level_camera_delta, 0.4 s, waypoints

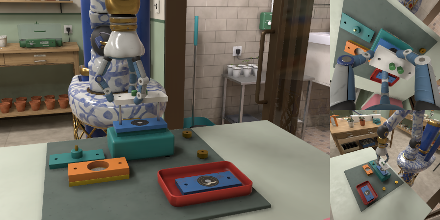R -89 206 757, 1 100 1, 95 -1 30, 57, tips 0 -35 146, 32 19 146, -33 19 146. Base. Camera 365, 0 30 95, 100 -1 0

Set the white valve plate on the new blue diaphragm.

R500502501496500502485t500511497i482492494m519491494 B500500500
